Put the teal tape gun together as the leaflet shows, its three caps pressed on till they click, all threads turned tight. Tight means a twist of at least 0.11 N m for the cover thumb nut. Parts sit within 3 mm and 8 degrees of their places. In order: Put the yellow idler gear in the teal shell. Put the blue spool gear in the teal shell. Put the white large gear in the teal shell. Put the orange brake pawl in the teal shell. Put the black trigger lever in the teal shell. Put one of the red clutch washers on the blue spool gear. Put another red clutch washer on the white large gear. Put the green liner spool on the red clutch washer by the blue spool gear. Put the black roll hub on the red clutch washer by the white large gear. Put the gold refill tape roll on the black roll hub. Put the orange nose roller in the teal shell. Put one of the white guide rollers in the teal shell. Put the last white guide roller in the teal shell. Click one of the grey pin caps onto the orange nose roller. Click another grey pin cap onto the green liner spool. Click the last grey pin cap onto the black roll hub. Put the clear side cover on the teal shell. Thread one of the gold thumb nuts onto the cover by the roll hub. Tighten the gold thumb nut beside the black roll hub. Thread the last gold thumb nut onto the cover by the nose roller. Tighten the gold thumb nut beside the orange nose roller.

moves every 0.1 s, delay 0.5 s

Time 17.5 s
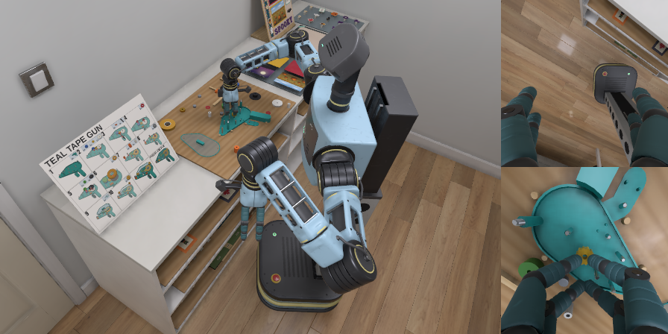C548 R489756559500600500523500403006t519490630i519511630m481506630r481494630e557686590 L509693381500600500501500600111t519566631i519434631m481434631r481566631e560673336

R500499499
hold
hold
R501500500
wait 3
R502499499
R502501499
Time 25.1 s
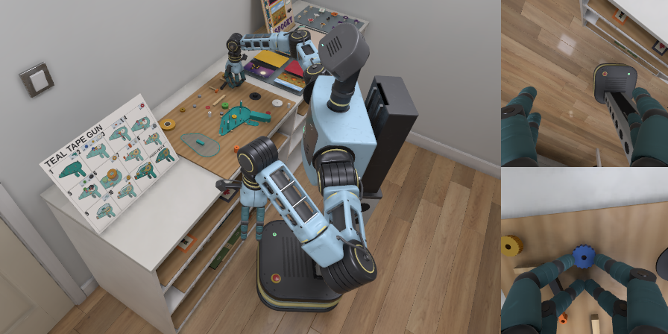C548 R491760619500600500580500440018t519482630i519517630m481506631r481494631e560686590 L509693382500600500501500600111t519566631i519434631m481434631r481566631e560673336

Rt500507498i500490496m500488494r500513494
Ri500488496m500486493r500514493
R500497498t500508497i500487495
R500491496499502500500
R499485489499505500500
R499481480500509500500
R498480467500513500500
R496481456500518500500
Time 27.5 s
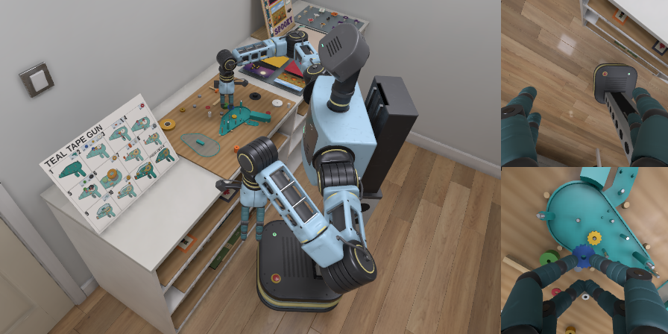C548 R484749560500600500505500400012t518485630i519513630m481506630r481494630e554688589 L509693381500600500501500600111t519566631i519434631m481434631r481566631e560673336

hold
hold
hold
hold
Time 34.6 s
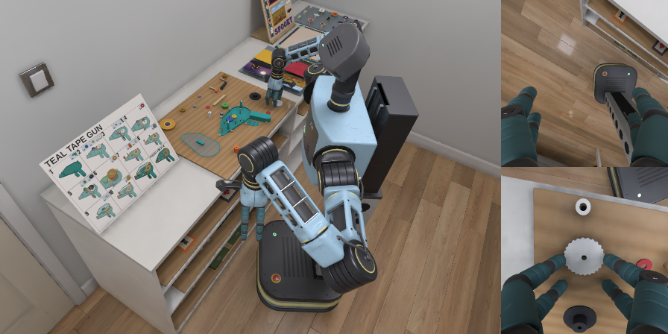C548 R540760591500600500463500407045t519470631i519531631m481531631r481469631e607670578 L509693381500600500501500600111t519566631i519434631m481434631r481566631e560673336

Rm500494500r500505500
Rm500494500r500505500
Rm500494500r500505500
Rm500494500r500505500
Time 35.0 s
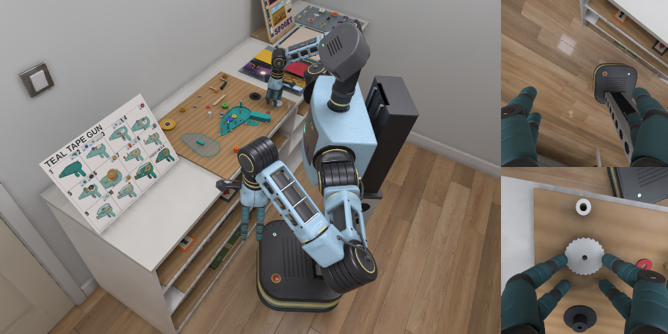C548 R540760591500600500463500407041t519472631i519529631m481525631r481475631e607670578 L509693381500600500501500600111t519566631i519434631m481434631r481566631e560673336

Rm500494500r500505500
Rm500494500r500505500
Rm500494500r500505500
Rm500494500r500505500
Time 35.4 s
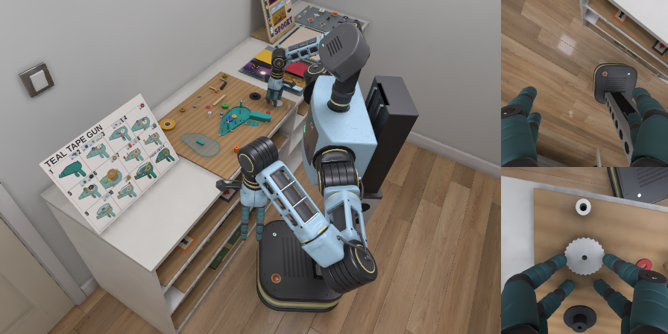C548 R540760591500600500463500407043t519471631i519530631m481518631r481481631e607670578 L509693381500600500501500600111t519566631i519434631m481434631r481566631e560673336

Rm500494500r500505500
Rm500495500r500505500
Rr500505500
Rr500505500
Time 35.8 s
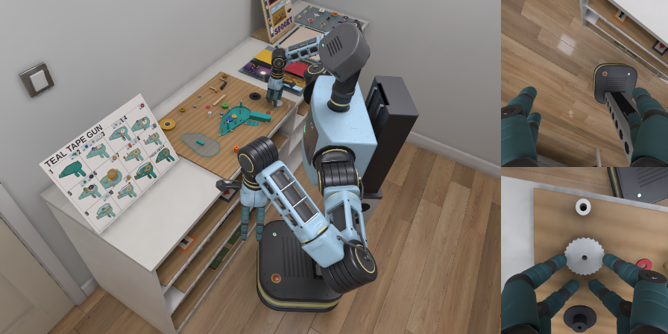C548 R540760591500600500463500407043t519471631i519530631m481511631r481486631e607670578 L509693381500600500501500600111t519566631i519434631m481434631r481566631e560673336

Rt500505499i500493499m500493497r500506497
Rt500507498i500490498m500491495r500508495
Ri500490498m500490495
Rt500506499i500491498m500490495r500509496
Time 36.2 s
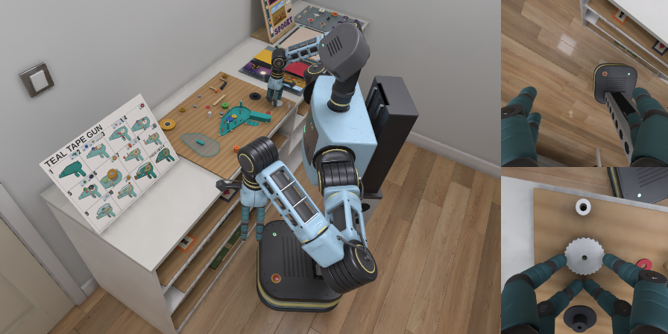C548 R540760591500600500463500407043t519471631i519530631m481506632r481491631e607670578 L509693381500600500501500600111t519566631i519434631m481434631r481566631e560673336

Rt500505500i500493499m500488495r500511496
Rt500506499i500492498m500487494r500512495
Ri500490498m500486494r500514494
Rt500507498i500489497m500485492r500515493
R499497500i500487496m500484491r500516492
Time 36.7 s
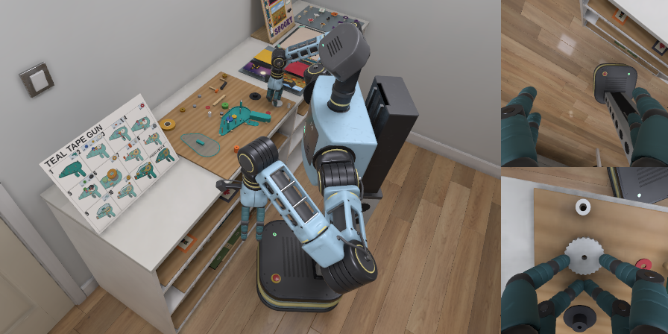C548 R540760590500600500463500407031t519476630i519523630m481504631r481493631e607670578 L509693381500600500501500600111t519566631i519434631m481434631r481566631e560673336

R498490499t500508498m500483491r500517492
R492481496e502502499
R484474491500501500500
R471471485
R458473478499501500500
R447478473499501500500
R440484469
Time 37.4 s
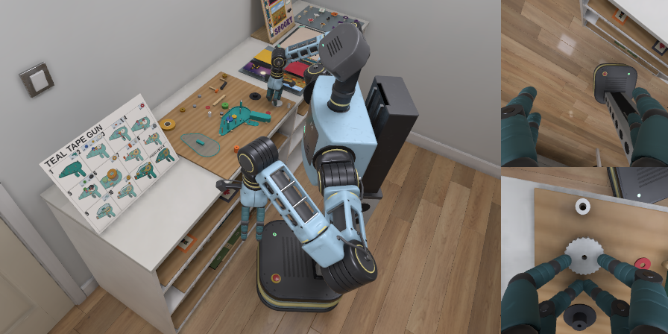C548 R539758590500600500463500407030t518477630i519523630m481504631r481493631e607670578 L509693382500600500501500600111t519566631i519434631m481434631r481566631e560673336

R438490468500502501500 L500500500
R439496468
R446501471
R454506476500501501500
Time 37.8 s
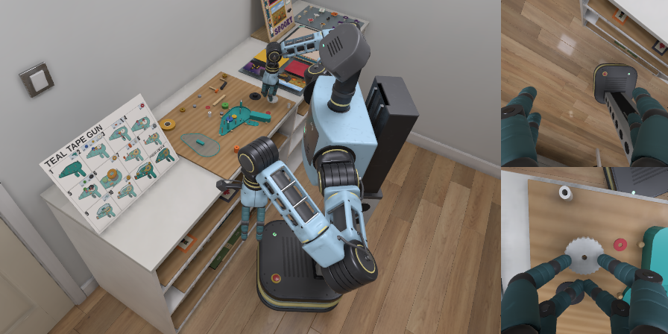C548 R529749585501600500462500408030t518477630i519523630m481504631r481493631e599672583 L510693381500600500501500600111t519566631i519434631m481434631r481566631e560673336

R466509482
R478511488
R488509493
hold
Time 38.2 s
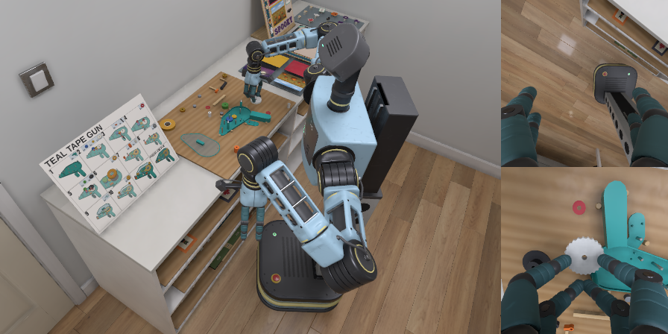C548 R508746575501600500460500408030t518477630i519523630m481504631r481493631e579678590 L509693382500600500501500600111t519566631i519434631m481434631r481566631e560673336

hold
hold
hold
hold
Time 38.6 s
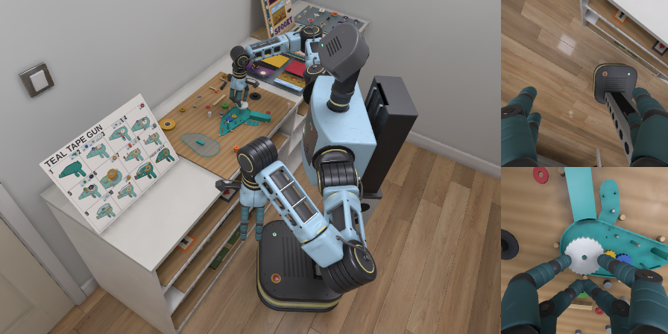C548 R497749569501600500459500409030t518477630i519523630m481504631r481493631e568682591 L509693381500600500501500600111t519566631i519434631m481434631r481566631e560673336

R502500499
R502501499
R502503499
R501505500
R501506500
R501506500
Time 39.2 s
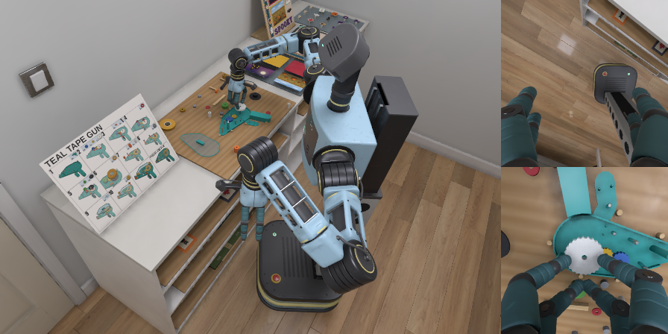C548 R496750569500600500460500409030t518477630i519523630m481504631r481493631e568682591 L509693381500600500501500600111t519566631i519434631m481434631r481566631e560673336

R501506500
R501506500
R501506500
R501506499
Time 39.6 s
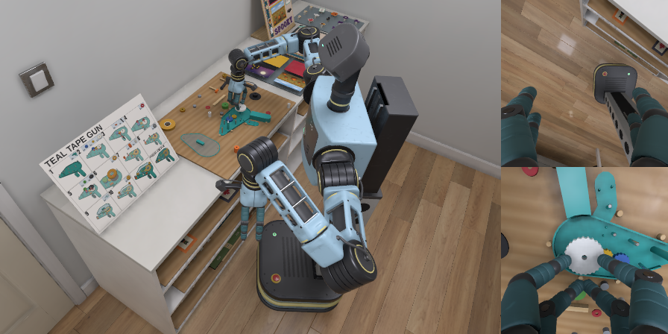C548 R496751569500600500460500409030t518477630i519523630m481504631r481493631e568683591 L509693381500600500501500600111t519566631i519434631m481434631r481566631e560673336

R501506499
R501506500
R501506500
R501506500
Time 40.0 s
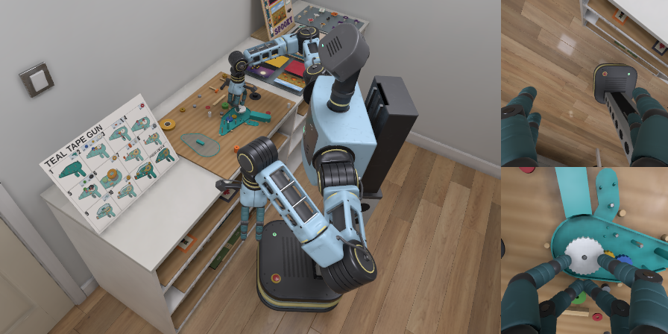C548 R496753569500600500460500409030t518477630i519523630m481504631r481493631e568683591 L509693381500600500501500600111t519566631i519434631m481434631r481566631e560673336

R501506500
R501507500
R501507500
R501505500
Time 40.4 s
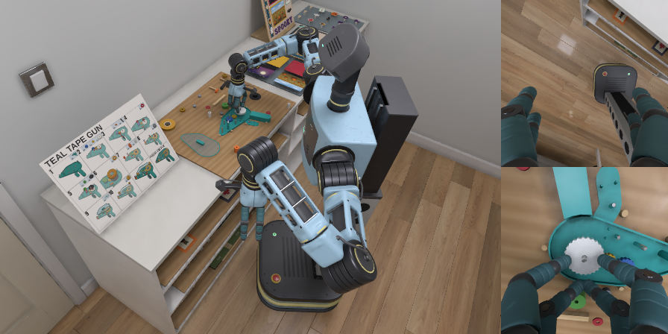C548 R496756569500600500459500409030t518477630i519523630m481504631r481493631e567683591 L509693381500600500501500600111t519566631i519434631m481434631r481566631e560673336

hold
hold
Rm500484491r500516492
Rt500505499i500491498m500493495r500507495
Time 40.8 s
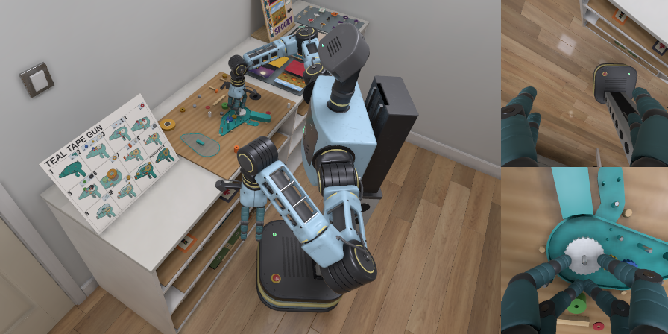C548 R496758569500600500460500409030t518477630i519523630m481504631r481493631e567684591 L509693381500600500501500600111t519566631i519434631m481434631r481566631e560673336

Rt500499500i500499500m500511499r500491499
Rt500495501i500505501m500523500r500480500
Rt500494501i500506501m500523501r500480501
Rt500494501i500507501r500485501
Rt500495500
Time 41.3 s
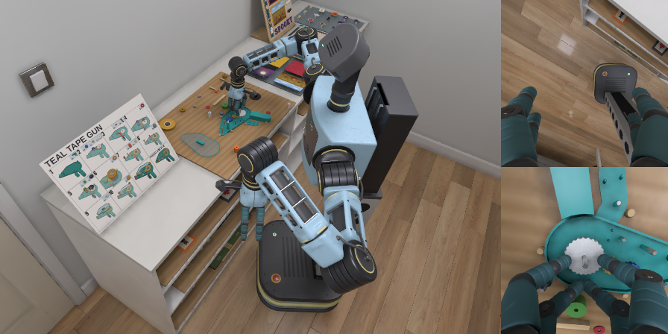C548 R496759569500600500460500409030t518477630i519523630m481504631r481493631e566684591 L509693381500600500501500600111t519566631i519434631m481434631r481566631e560673336

Rt500499500i500505501
R500500499
Ri500505501
Rt500501500i500504500
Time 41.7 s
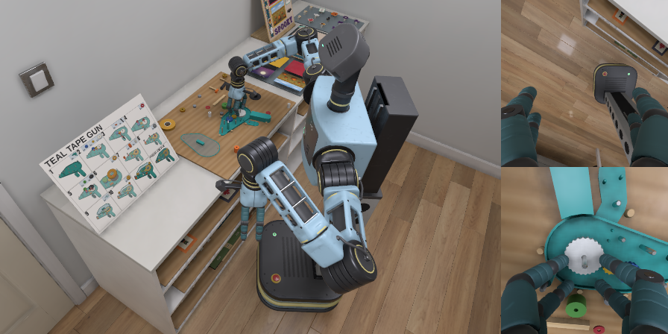C548 R496759569500600500460500409039t518472631i519526631m481526631r481474631e566684591 L509693381500600500501500600111t519566631i519434631m481434631r481566631e560673336

hold
Ri500504500
hold
R500496500
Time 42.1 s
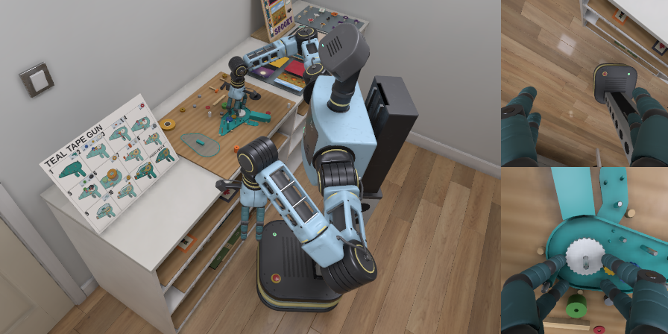C548 R496759569500600500460500409042t518470631i519528631m481528631r481471631e566684591 L509693381500600500501500600111t519566631i519434631m481434631r481566631e560673336

R500489500501501500500
R500479500i500504501
R501467500i500500501
R497461507t500510500i500490500m500494500r500510500
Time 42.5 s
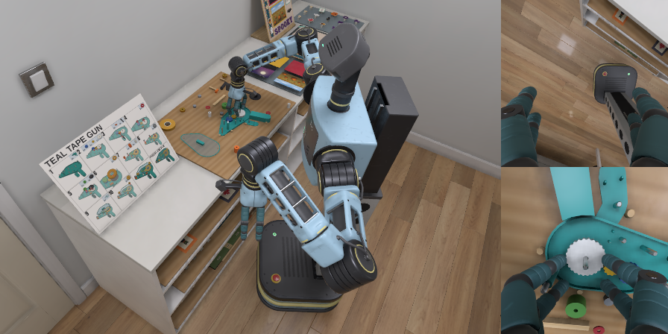C548 R496759569500600500460500408041t518471631i519528631m481528631r481471631e566684591 L509693382500600500501500600111t519566631i519434631m481434631r481566631e560673336

R487467524500499500500t500511500i500488500
R476479543t500505500i500489500r500506500
R468491557500499500500t500503500m500494500r500504500
R465500563500499500500i500498499m500498499r500502499
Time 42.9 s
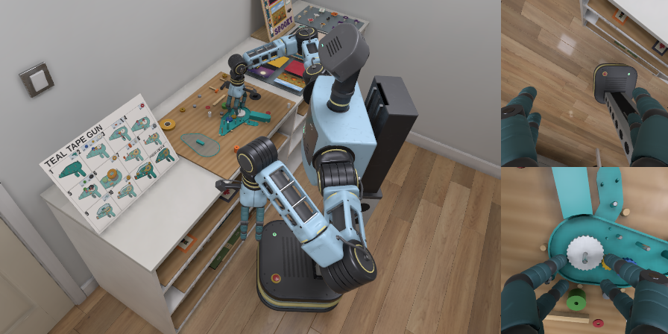C548 R496753569500600500459500409045t518471631i519532631m481528631r481471631e567683591 L509693381500600500501500600111t519566631i519434631m481434631r481566631e560673336

R466506562t500506499i500494498m500493498r500508498
R469511557501499501500t500501499i500497499m500498499r500502499e466510495
R474516547502499501500t500499500i500499500m500498500r500500501e468508493
R480518536t500498501i500502501m500500501r500498501
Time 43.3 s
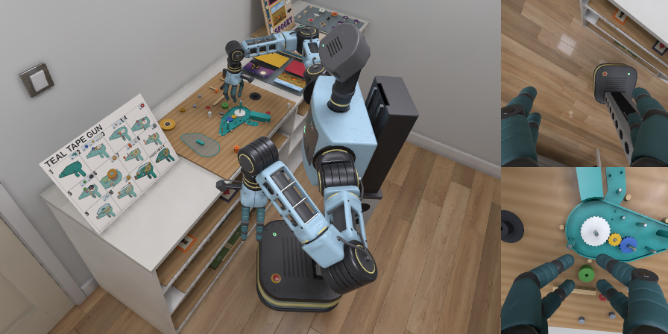C548 R489745580500600500460500408024t518480631i519520632m481522631r481480631e564683591 L509693381500600500501500600111t519566631i519434631m481434631r481566631e560673336

R488518523
R494515513
hold
hold
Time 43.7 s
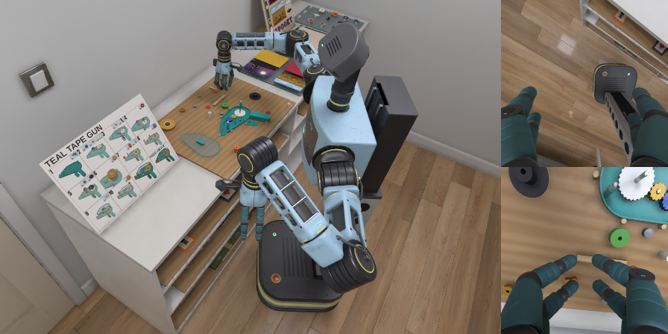C548 R478748599501600499461499408018t518482631i519517630m481518630r481483630e554687589 L509693382500600500501500600111t519566631i519434631m481434631r481566631e560673336

hold
hold
R500506499
R500512499
